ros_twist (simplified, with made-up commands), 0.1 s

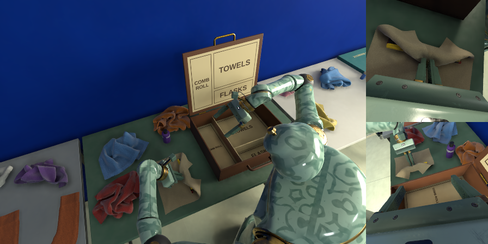R 464 -163 201, 50 59 -64, 76 -65 0, 110. L 544 76 20, -35 -51 -79, -82 57 0, 7. Base. Camera 252 423 924, 39 -53 -75, -84 -55 -5

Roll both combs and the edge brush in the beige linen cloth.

right_twist: {linear: {x: 0.000, y: 0.000, z: 0.000}, angular: {x: 0.00, y: 0.00, z: 0.00}}
right_gripper: {position: 0.110}
left_twist: {linear: {x: 0.000, y: 0.000, z: 0.000}, angular: {x: 0.00, y: 0.00, z: 0.00}}
left_gripper: {position: 0.007}
cmd_vel: {linear: {x: 0.000, y: 0.000}, angular: {z: 0.00}}
